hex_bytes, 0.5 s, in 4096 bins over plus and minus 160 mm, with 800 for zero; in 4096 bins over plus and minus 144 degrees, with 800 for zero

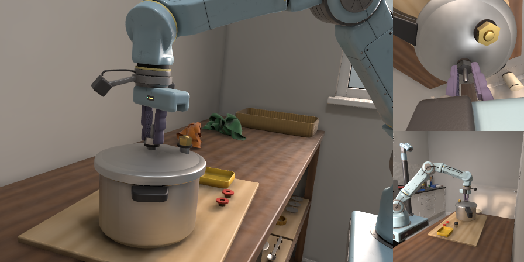R -76 146 624, -1 100 0, 73 1 -68, 22. Camera 335, 2 21 98, 100 -8 0

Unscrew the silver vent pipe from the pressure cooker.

78B83E8047FC7FF509FFF
